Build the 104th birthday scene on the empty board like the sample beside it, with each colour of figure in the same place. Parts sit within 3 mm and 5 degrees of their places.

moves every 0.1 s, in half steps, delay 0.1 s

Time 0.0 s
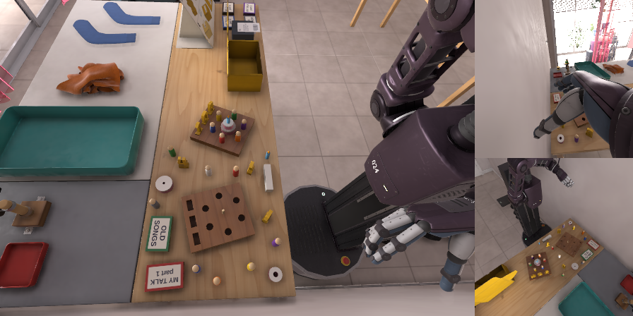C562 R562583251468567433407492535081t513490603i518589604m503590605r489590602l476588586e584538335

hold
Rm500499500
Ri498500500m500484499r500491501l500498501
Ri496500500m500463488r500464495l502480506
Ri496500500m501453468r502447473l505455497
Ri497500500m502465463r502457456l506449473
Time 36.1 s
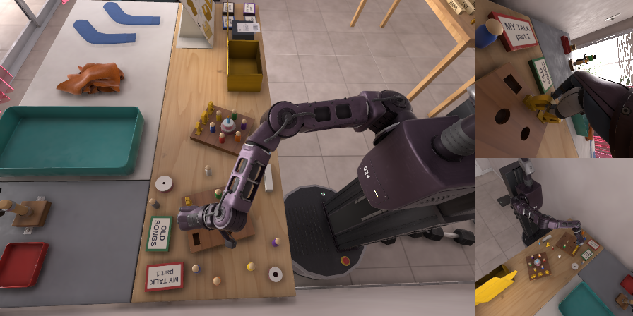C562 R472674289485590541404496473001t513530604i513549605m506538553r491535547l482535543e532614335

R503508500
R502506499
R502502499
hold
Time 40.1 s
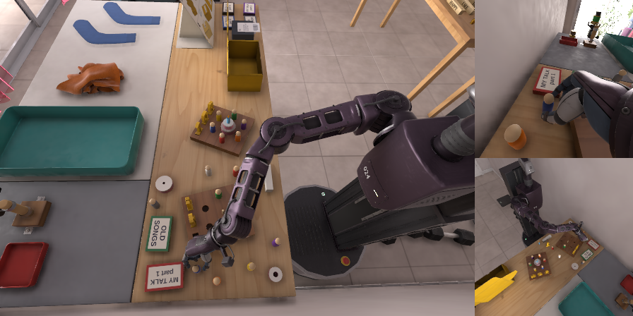C562 R478685256493585447401500513018t512518605i512561606m505536562r492534555l482533550e533633335

R502506496t500504500i500494500
Rt500504500i500494500
Rt500504500i500494500
R502498499t500502500
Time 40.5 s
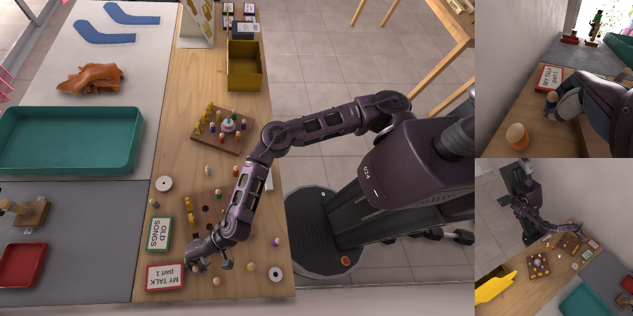C562 R478686255493585447401500513010t512523605i513555606m505537563r492534555l482533550e534634335

Rt500504499i501494498m500500499
Rt501509497i502490496m500500497r500500498l501500498
Rt501513496i502488496
Rm500500497r500500497
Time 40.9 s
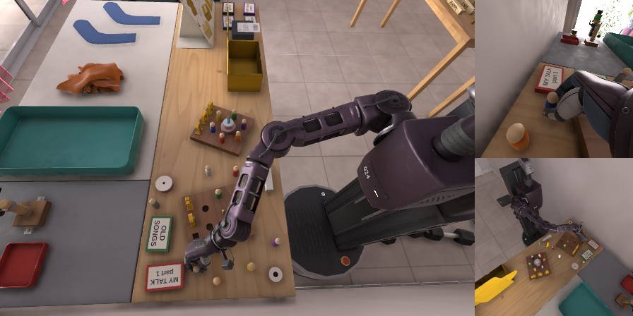C562 R478686255493585447401500513009t512523605i513552605m505537561r492534555l482533549e534634335

Rt501513497m500500497l501500498
R502488506i502488496r500500498
R504472518i502487496m500500497r500500498l500500498
R510456538500504500500t502513496r500500498l500500498
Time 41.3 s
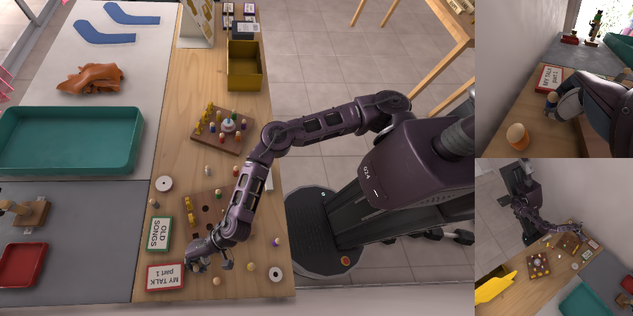C562 R478686255493585448401500513008t512524604i513552605m505537558r492533552l483533547e534633335

R516450563500510500500m500500498r500500498
R523450581500518500500m500500498r500500498l500501498e491464586
R527458593500524500500e495466585
R530466596500528500500m500500498r500501498
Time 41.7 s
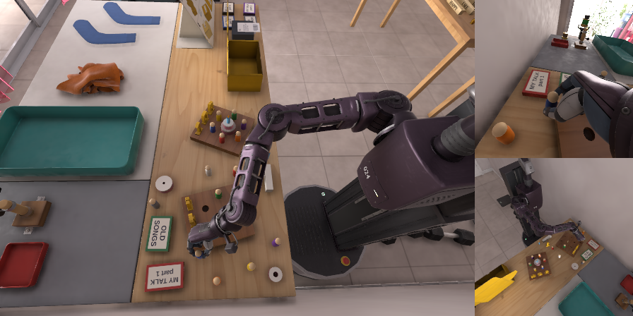C562 R480676267489585448402500519008t513524604i513552605m505537555r492533550l482533544e531628348

R529478592500526500500
R523498571500520500500
R512520539500512500500
R505532513
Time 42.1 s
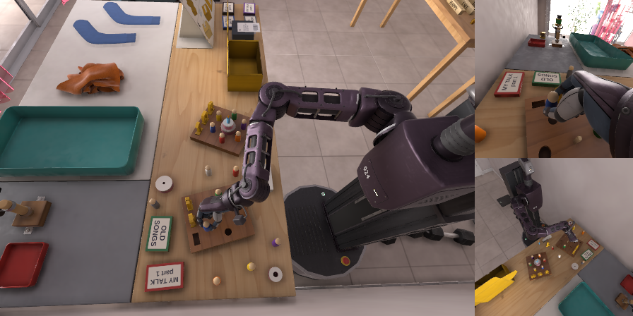C562 R485672285480584450407499536008t513524604i513553605m505537553r492534548l482534543e532625363

R503528500m500501499r499501499l500501499
R503516498e499500496
R503510498e499498496
hold
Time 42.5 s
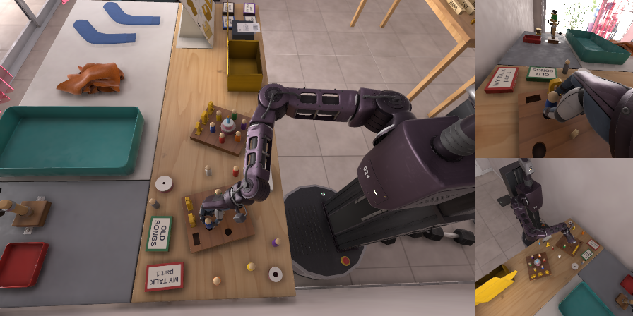C562 R485677287479584451407500538008t513524604i513553605m505538553r491535547l482535543e532628364

R502502499
hold
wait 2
R503500498503500500500
R503504495506500498500
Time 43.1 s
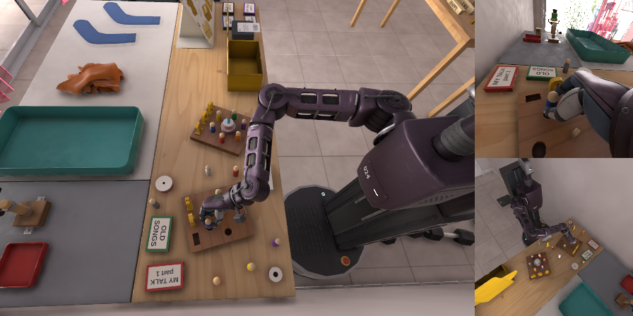C562 R485678286479585451407499538009t513524604i513553605m505538552r491535547l482535543e532628363

R502508493506500498500
R501508494
R500506497
R503506498
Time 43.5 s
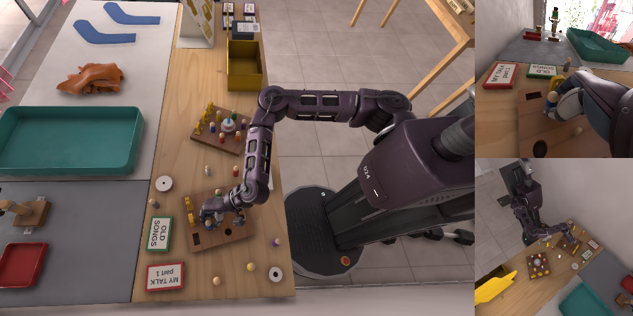C562 R485680286480586453407500538009t513524604i513553605m505538552r491535547l482535543e532628362

R503508498
R503510498
R502510499
R502510499
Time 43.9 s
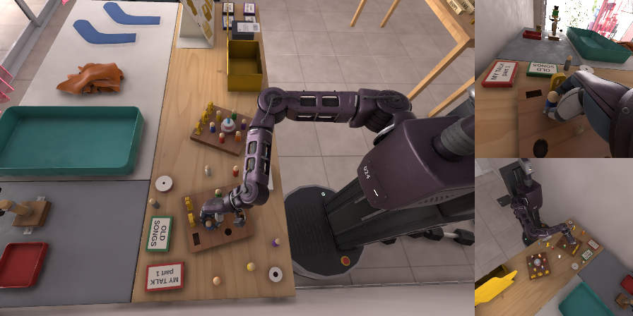C562 R486682286480586453407499538009t513524604i513553605m505538552r491535547l482535543e532629361

R502508499
hold
hold
hold
